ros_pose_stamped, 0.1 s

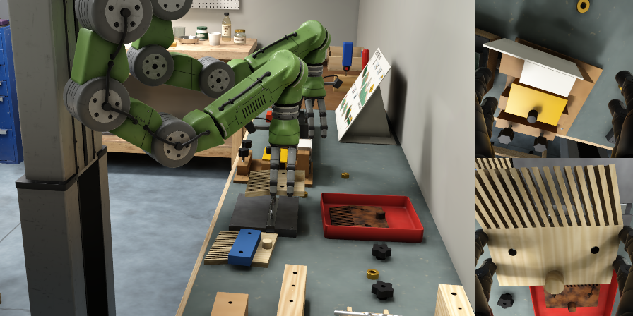R 389 38 118, 1 -1 -100, -1 100 -1, 126, tips 18 -75 145, 18 75 145, -18 75 145, -18 -75 145. L 443 407 144, 0 0 -100, 32 -95 0, 126, tips 18 74 147, 18 -74 147, -18 -74 147, -18 74 147. Base. Camera 444 -1295 620, -11 94 -32, 99 12 1
right_pose: {position: {x: 0.3894, y: 0.0379, z: 0.1178}, orientation: {x: -0.007, y: 1.000, z: -0.003, w: 0.004}}
right_gripper: {position: 0.1261}
right_thumb: {thumb_x: 0.0185, thumb_y: -0.0754, thumb_z: 0.1450}
right_index: {index_x: 0.0184, index_y: 0.0746, index_z: 0.1450}
right_middle: {middle_x: -0.0184, middle_y: 0.0748, middle_z: 0.1451}
right_ring: {ring_x: -0.0184, ring_y: -0.0751, ring_z: 0.1449}
left_pose: {position: {x: 0.4429, y: 0.4067, z: 0.1440}, orientation: {x: -0.987, y: -0.163, z: -0.001, w: 0.001}}
left_gripper: {position: 0.1261}
left_thumb: {thumb_x: 0.0184, thumb_y: 0.0740, thumb_z: 0.1466}
left_index: {index_x: 0.0184, index_y: -0.0741, index_z: 0.1465}
left_middle: {middle_x: -0.0184, middle_y: -0.0741, middle_z: 0.1465}
left_ring: {ring_x: -0.0184, ring_y: 0.0741, ring_z: 0.1465}
base: {forward: 0.0000, left: 0.0000, turn_left: 0.000}

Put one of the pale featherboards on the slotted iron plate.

right_pose: {position: {x: 0.3753, y: 0.0634, z: 0.1152}, orientation: {x: -0.007, y: 1.000, z: 0.001, w: 0.003}}
right_gripper: {position: 0.1190}
right_thumb: {thumb_x: 0.0185, thumb_y: -0.0455, thumb_z: 0.1503}
right_index: {index_x: 0.0184, index_y: 0.0266, index_z: 0.1505}
right_middle: {middle_x: -0.0184, middle_y: 0.0269, middle_z: 0.1510}
right_ring: {ring_x: -0.0184, ring_y: -0.0274, ring_z: 0.1503}
left_pose: {position: {x: 0.4428, y: 0.4065, z: 0.1441}, orientation: {x: -0.987, y: -0.163, z: -0.001, w: 0.001}}
base: {forward: 0.0001, left: 0.0000, turn_left: 0.000}
